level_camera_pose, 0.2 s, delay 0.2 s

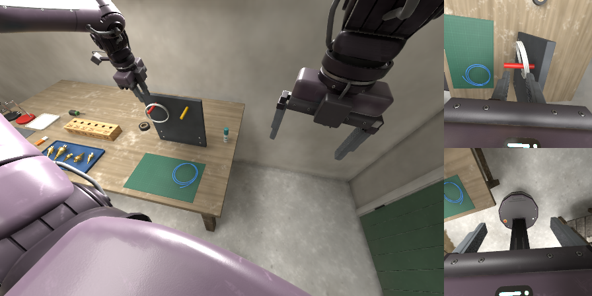R 160 226 201, 0 100 0, 90 0 -43, 110. L -300 345 544, 4 98 17, 20 -17 97, 28. Base. Camera 1483, 0 77 63, 100 0 0
R540556300500600500590500457110 L425586386504598517520483597028 B500500500

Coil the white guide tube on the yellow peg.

R540557301 L421596391504599516522483596028
